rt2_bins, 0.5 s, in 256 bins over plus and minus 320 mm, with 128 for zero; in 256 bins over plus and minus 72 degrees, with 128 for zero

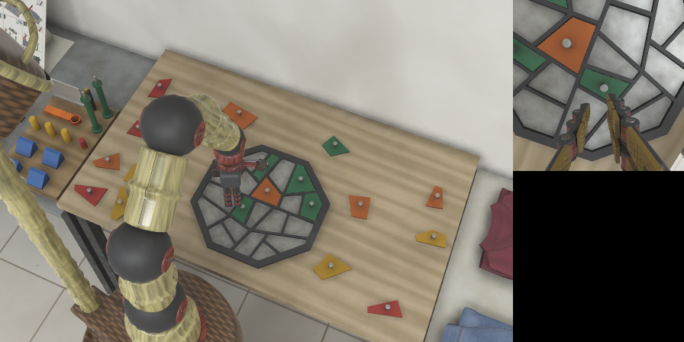R 441 123 67, 0 0 -100, -80 -59 0, 25. Base. Camera -194 -434 1550, 42 32 -85, 59 -81 -1

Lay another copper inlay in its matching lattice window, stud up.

0 115 182 129 128 128 126 207 128 128 128
